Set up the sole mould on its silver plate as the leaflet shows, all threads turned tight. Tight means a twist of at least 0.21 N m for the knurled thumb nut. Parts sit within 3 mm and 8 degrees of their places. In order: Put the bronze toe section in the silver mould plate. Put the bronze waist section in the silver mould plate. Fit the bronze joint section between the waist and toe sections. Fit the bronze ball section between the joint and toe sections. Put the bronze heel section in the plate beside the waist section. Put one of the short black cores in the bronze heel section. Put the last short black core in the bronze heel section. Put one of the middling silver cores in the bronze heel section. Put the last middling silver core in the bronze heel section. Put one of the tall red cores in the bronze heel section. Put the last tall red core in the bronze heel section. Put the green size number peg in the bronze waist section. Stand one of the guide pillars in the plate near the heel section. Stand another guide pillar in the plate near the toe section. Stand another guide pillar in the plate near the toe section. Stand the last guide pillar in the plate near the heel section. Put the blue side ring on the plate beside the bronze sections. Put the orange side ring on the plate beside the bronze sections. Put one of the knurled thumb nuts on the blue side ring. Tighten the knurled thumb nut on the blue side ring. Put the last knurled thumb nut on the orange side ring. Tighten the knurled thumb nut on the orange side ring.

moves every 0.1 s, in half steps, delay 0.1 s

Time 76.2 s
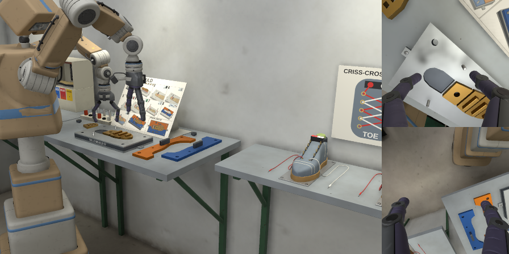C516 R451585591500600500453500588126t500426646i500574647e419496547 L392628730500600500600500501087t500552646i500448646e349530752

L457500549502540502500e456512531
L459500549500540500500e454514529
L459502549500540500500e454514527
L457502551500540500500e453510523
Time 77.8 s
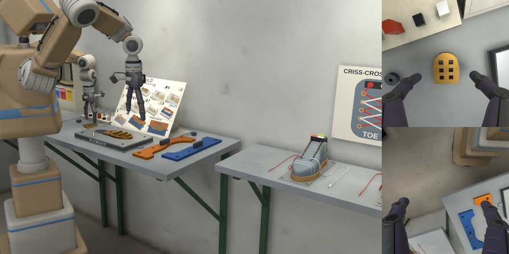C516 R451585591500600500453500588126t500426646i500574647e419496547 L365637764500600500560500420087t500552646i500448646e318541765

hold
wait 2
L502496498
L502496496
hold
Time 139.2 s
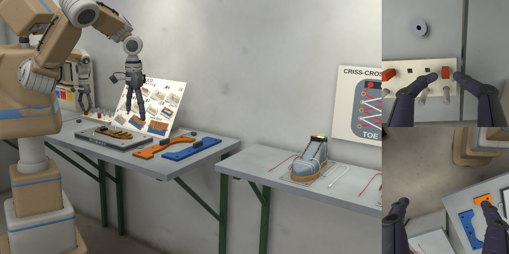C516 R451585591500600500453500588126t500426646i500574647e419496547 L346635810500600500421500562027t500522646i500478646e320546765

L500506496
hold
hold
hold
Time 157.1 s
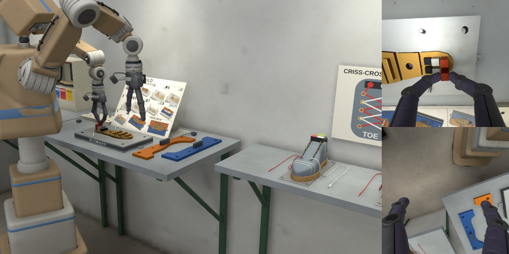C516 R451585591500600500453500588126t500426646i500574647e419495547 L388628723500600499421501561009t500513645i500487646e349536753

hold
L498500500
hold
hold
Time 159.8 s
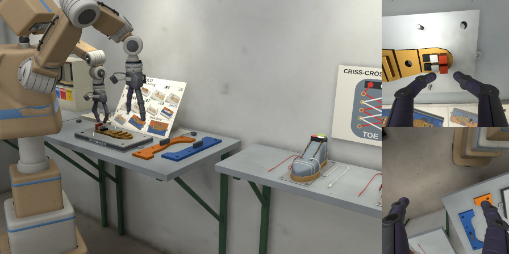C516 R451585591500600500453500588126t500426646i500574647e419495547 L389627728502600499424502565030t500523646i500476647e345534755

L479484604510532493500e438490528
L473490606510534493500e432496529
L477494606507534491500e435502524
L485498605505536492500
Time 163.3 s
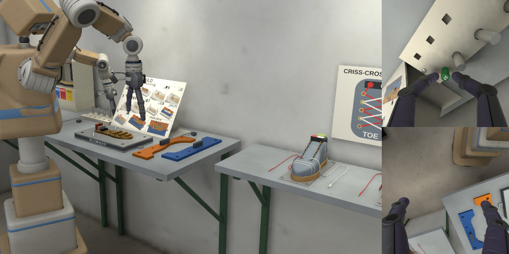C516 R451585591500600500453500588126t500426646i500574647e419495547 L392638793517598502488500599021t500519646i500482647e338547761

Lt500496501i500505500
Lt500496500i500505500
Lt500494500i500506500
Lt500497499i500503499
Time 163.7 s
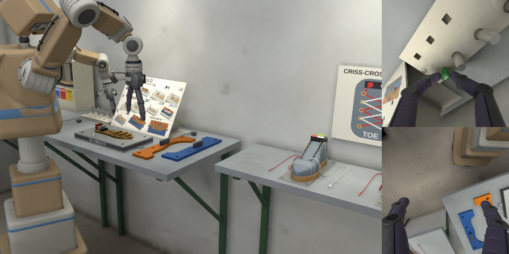C516 R451585591500600500453500588126t500426646i500574647e419495547 L392637793517598502488500599013t500516647i500486647e338547761

Lt500494498i500508497
Lt500493497i500511495
L498488496t500493497
L496470494t500492497i500512495
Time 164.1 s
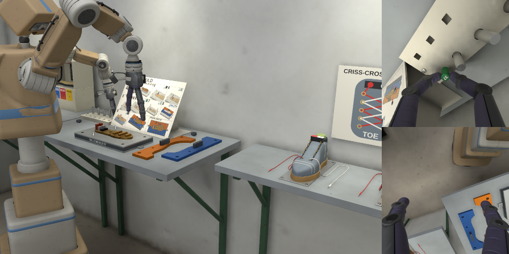C516 R451585591500600500453500588126t500426646i500574647e419495547 L392637793517599502488500599011t500514646i500487647e338547761

L489450481
L475436458500502500500i500511496
L466436434498504500500
L464444416498506500500
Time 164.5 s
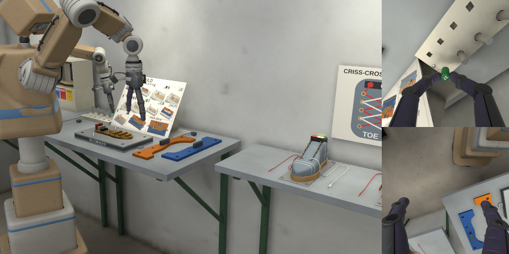C516 R451585591500600500453500588126t500426646i500574647e419495547 L388626785518598502490500599011t500514646i500487647e328540763

L474454404498506502500
L491464394498506502500
L509476391498506502500e514480493
L523488392498506500500
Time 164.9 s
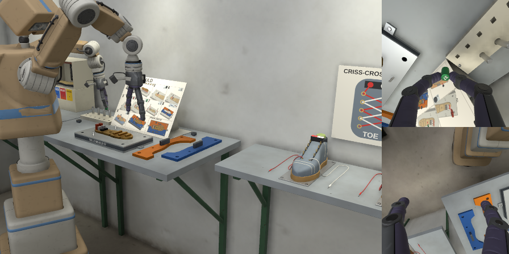C516 R451585591500600500453500588126t500426646i500574647e419495547 L386619767518598502493500600011t500514646i500487647e322537764

L529496394
L533504394498500500500
L533510394
L533514392498496500500
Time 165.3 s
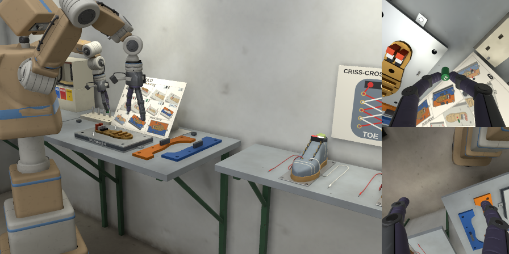C516 R451585591500600500453500588126t500426646i500574647e419496547 L393619746517598501495499600011t500514646i500487647e330534762

L529518396e578498465
L525522396498496500500
L521524398500494500500
L518526403500494500500
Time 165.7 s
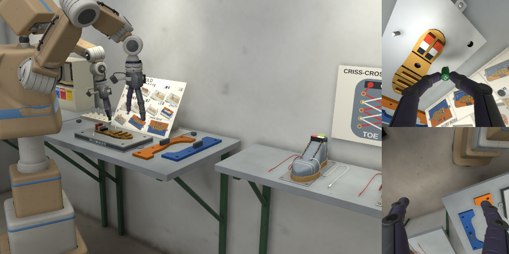C516 R451585591500600500453500588126t500426646i500574647e419495547 L399623724517599502491500600011t500514646i500487647e346534755

L514528417498494498500
L508526443498496498500
L502520468
L499508488
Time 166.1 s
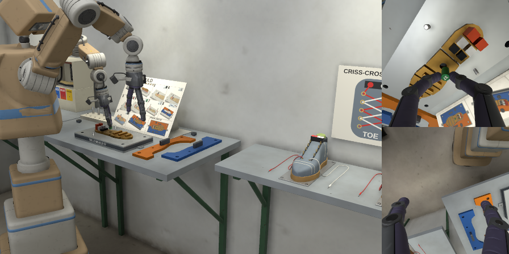C516 R451585591500600500453500588126t500426646i500574647e419495547 L403630709517599502488500599011t500514646i500487647e360539745

hold
hold
hold
hold
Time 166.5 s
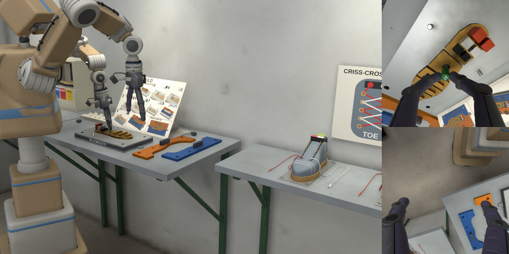C516 R451585591500600500453500588126t500426646i500574647e419495547 L403630708517598502488500599011t500514646i500487647e361539745

L498498502
L496498504
hold
hold
hold
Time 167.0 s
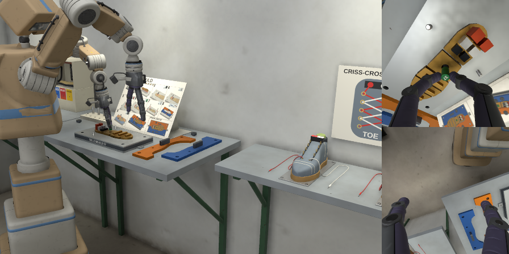C516 R451585591500600500453500588126t500426646i500574647e419495547 L403630709517598502488500599011t500514646i500487647e360539745

L500502500500496504500
L500506500498494506500
L500510500
L498510500
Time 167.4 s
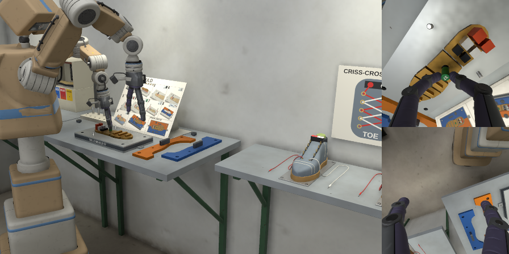C516 R451585591500600500453500588126t500426646i500574647e419495547 L403631709514599501485501599011t500514646i500487647e361540745

L496508500
L496506500
L498502500
hold
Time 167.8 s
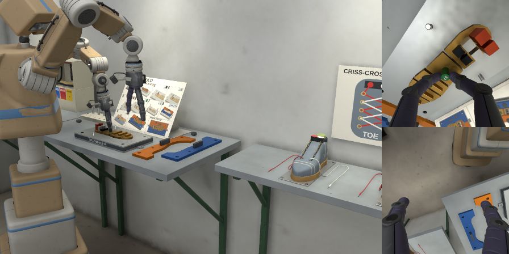C516 R451585591500600500453500588126t500426646i500574647e419495547 L403633709514599501485501599011t500514646i500487647e362541745

hold
hold
L496502500
L496506500
L498506500
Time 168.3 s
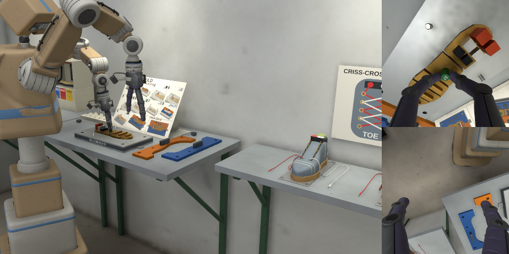C516 R451585591500600500453500588126t500426646i500574647e419495547 L403634709514599501485501599011t500514646i500487647e362542745

L498504500
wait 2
Lt500495498i500509497
Lt500498499i500503499
Lt500501500i500499500
Lt500503500i500497500
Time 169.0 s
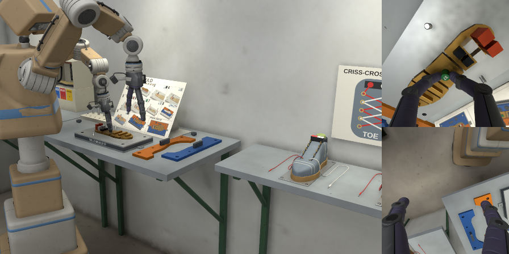C516 R451585591500600500453500588126t500426646i500574647e419495547 L403635709514599501485501599012t500515646i500486647e362543745

Lt500505500i500495500
Lt500508500i500492500
Lt500507500i500492500
Lt500506500i500493500
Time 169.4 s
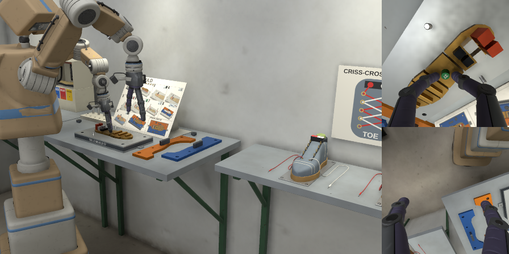C516 R451585591500600500453500588126t500426646i500574647e419495547 L403635709514599501485501599025t500522646i500480647e362543745

hold
hold
L498496502t500498499i500503499
L496480504t500494499i500508498
L491464515t500495499i500507498e486472507
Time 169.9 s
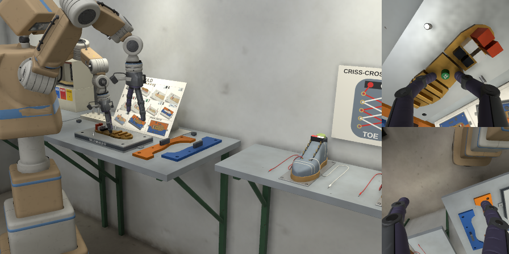C516 R451585591500600500453500588126t500426646i500574647e419495547 L403635709514599501485501599031t500524646i500476647e362543745

L479456544500498500500t500496499i500506498
L467460574500494500500t500501501i500497502
L458468593500494498500t500502501i500496502
L455476601500494498500
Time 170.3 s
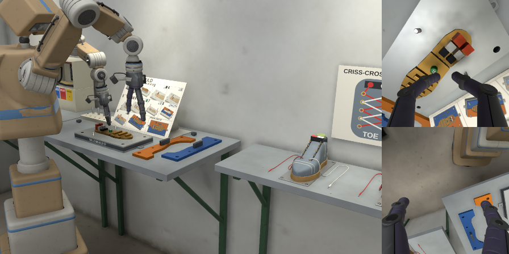C516 R451585591500600500453500588126t500426646i500574647e419496547 L399628717515599502483501599020t500519645i500483645e354537750

L453484603502494500500
L453488605502492500500e416498538
L455490603502494498500
L455490603502494498500
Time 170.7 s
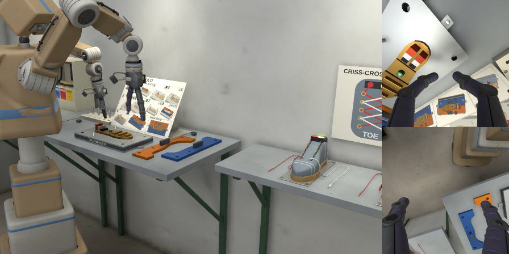C516 R451585591500600500453500588126t500426646i500574647e419496547 L390624739516599503479501598025t500521646i500479647e335536761

L453492605502494500500
L453494605502492500500
L455496605502492498500
L455498603502494498500
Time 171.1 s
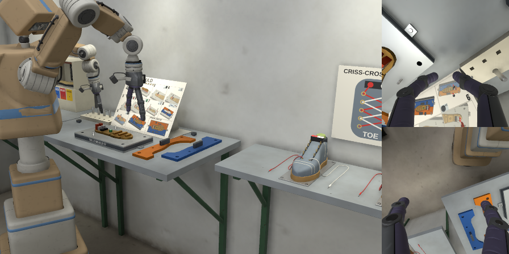C516 R451585591500600500453500588126t500426646i500574647e419495547 L380623761517599504475501597025t500521646i500479647e318539765

L455498601502494498500e462508503
L457500601502492500500e474500500
L457500603504492500500
L457500601504494498500
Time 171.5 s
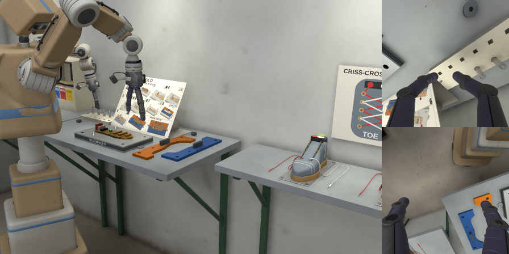C516 R451585591500600500453500588126t500426646i500574647e419496547 L371623783518598504470501595025t500521646i500479647e308541765

L457502601504494498500
L455504603504494500500
L459506599504494500500
L462510591502494500500
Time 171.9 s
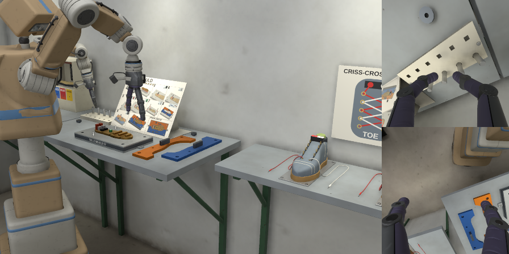C516 R451585591500600500453500588126t500426646i500574647e419496547 L361625805519598506466501594025t500521646i500479647e309542766

L472512568504494500500
L483514545e554532496
L493510518e534524498
L498504502e516508499
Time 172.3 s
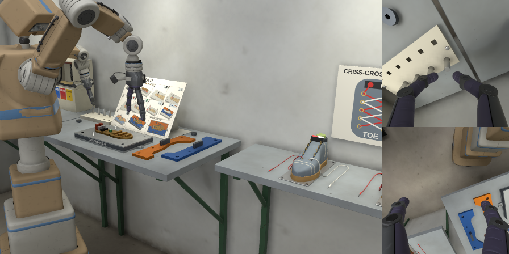C516 R451585591500600500453500588126t500426646i500574647e419496547 L354628820519598507463500593025t500521646i500479647e319546766

hold
L500496496
L498498496
L498510496
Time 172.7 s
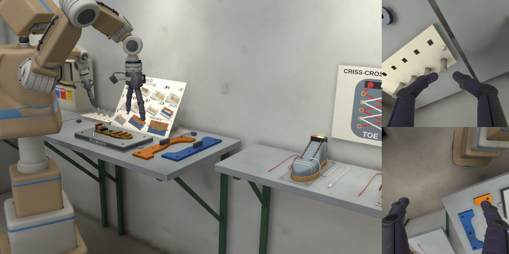C516 R451585591500600500453500588126t500426646i500574647e419496547 L354629821519598508463500593025t500521646i500479647e320547765

L498524494
L498530494
L498526496
L500518496
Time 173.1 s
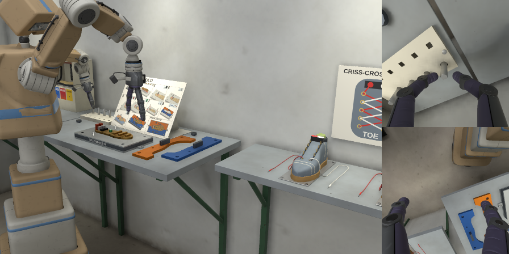C516 R451585591500600500453500588126t500426646i500574647e419495547 L354633821519598508462500593025t500521646i500479647e320550766

L500512496500500498500
hold
hold
hold
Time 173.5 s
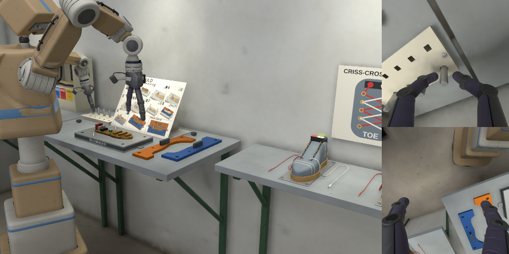C516 R451585591500600500453500588126t500426646i500574647e419495547 L354637821519598508462500593025t500521646i500479647e321552766

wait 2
L499496492
L499494492
L499494492
hold
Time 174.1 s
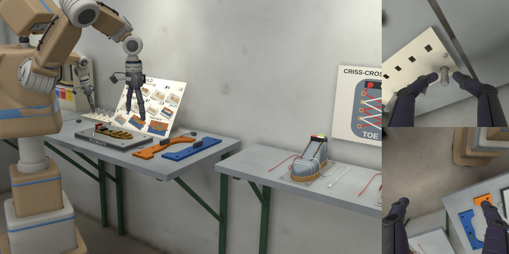C516 R451585591500600500453500588126t500426646i500574647e419495547 L354637821519598508462500593025t500521646i500479647e319552766

hold
Lt500498500i500502500
Lt500495500i500505500
hold
Lt500495500i500505500
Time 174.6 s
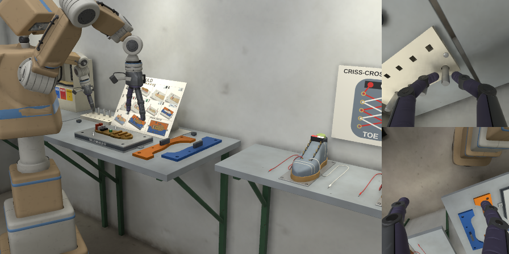C516 R451585591500600500453500588126t500426646i500574647e419495547 L354637820520598508462500593020t500518646i500482647e319551766

Lt500495500i500505500
Lt500495500i500505500
Lt500495500i500505500
Lt500498499i500504498
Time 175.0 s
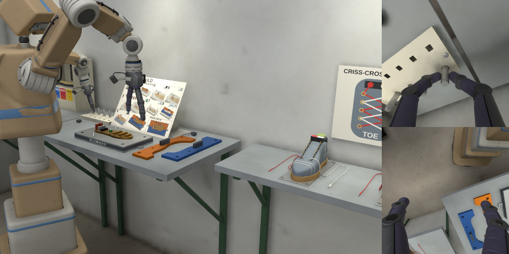C516 R451585591500600500453500588126t500426646i500574647e419495547 L354637820520598508462500593011t500514646i500486647e319551766

Lt500496498i500509496
Lt500493496i500512494
Li500511495
L500484496t500492497i500511496
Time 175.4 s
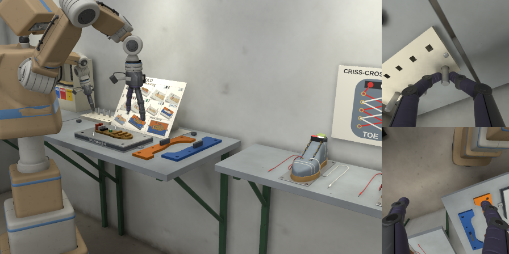C516 R451585591500600500453500588126t500426646i500574647e419495547 L354637820520598508462500593009t500513646i500487646e319551766

L498466496
L501442488
L506422474
L516422447
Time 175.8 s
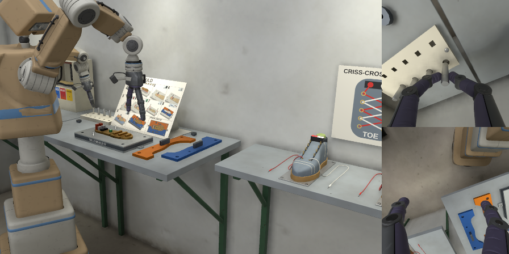C516 R451585591500600500453500588126t500426646i500574647e419495547 L355629819520598508462500593009t500513646i500487646e317548766

L527436422
L536452403
L541468397
L543482393e494488498
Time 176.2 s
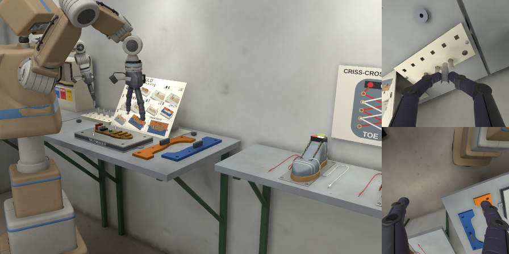C516 R451585591500600500453500588126t500426646i500574647e419495547 L362616801520598509462499593009t500513646i500487646e305542766

L543492389e504484498
L543500389
L541506391
L541508391
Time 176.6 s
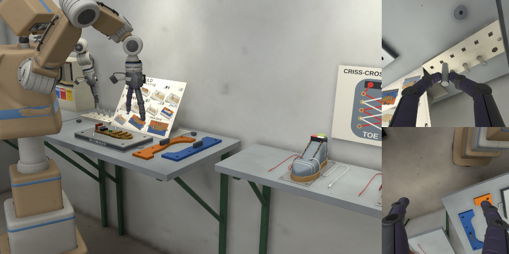C516 R451585591500600500453500588126t500426646i500574647e419496547 L372616780519598509462499593009t500513646i500487646e307540765

L541512391
L543516391
L541520393e568490493
L539522397
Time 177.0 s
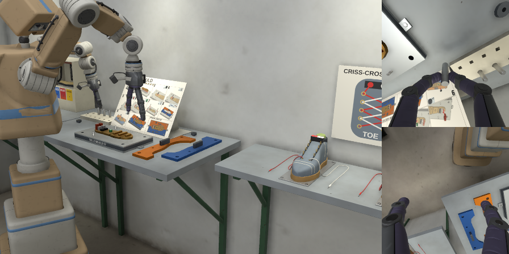C516 R451585591500600500453500588126t500426646i500574647e419496547 L381620758519598509462499593009t500513646i500487646e318539765

L536524403
L529528422
L519528449
L506518474
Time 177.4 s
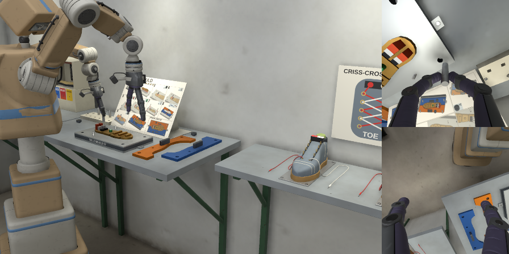C516 R451585591500600500453500588126t500426646i500574647e419495547 L387625743519598509462499593009t500513646i500487646e330539763

L499506490
hold
hold
hold
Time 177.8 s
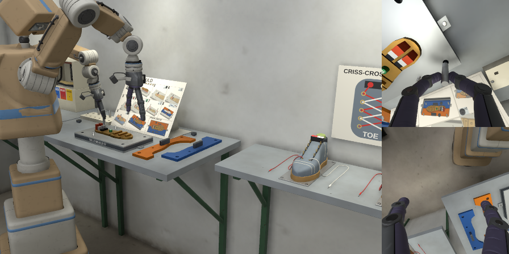C516 R451585591500600500453500588126t500426646i500574647e419495547 L388627741519598508462500593009t500513646i500487646e333541762

hold
L498498500
L498498502
hold
L498498500
hold
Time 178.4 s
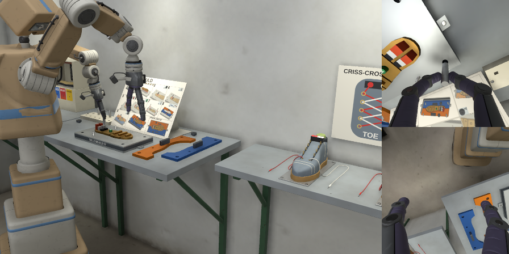C516 R451585591500600500453500588126t500426646i500574647e419496547 L388628741519598508463500593009t500513646i500487646e332541762

hold
L498502500498500498500
L496506500
L496510500498500498500
L498510498
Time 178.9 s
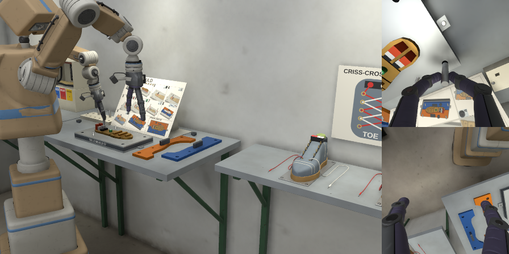C516 R451585591500600500453500588126t500426646i500574647e419496547 L388629742520598507463501593009t500513646i500487646e331542763

L498508498
L498506498
hold
hold
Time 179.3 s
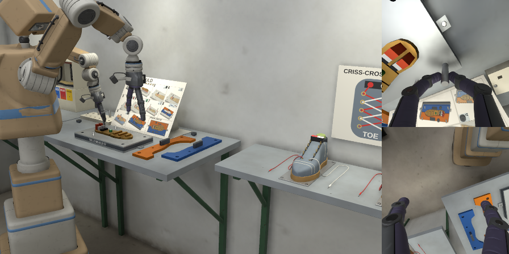C516 R451585591500600500453500588126t500426646i500574647e419496547 L388631742520598507462502593009t500513646i500487646e331543763

hold
L498504500
L498512500
L498514498
L498512498
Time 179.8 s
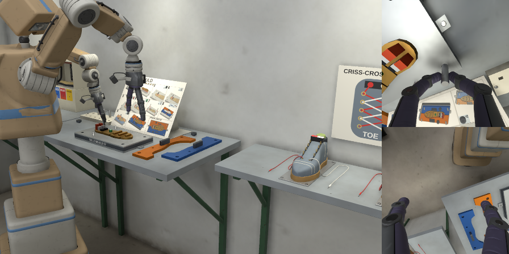C516 R451585591500600500453500588126t500426646i500574647e419496547 L388633742520598507462502593009t500513646i500487646e332545763

L498510498
L498508498
hold
hold
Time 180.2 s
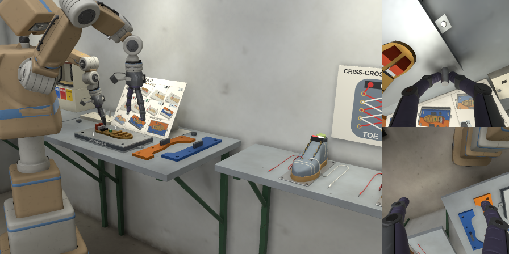C516 R451585591500600500453500588126t500426646i500574647e419496547 L388635742520598507463502593009t500513646i500487646e332546763

hold
Lt500496499i500506498
Lt500499500i500501500
Lt500502500i500498500
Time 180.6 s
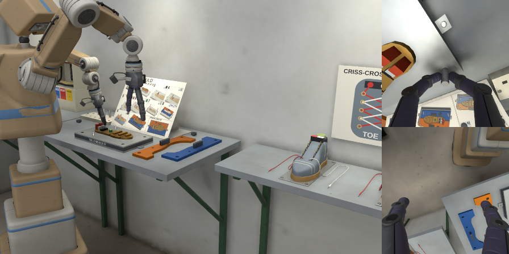C516 R451585591500600500453500588126t500426646i500574647e419496547 L388636742520598507463502593010t500513646i500487647e332546763

Lt500504500i500496500
Lt500508499i500493499
Lt500507500i500493500
Li500496500
Lt500501500
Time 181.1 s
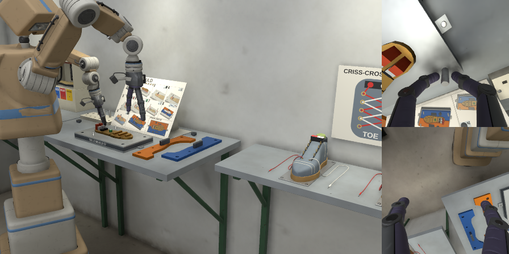C516 R451585591500600500453500588126t500426646i500574647e419496547 L388636742520598507463502593025t500521646i500480646e332546763

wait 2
L498488500
L498470500500498500500
L501454510500494500500e496472498
L508446530500488500500e492464499
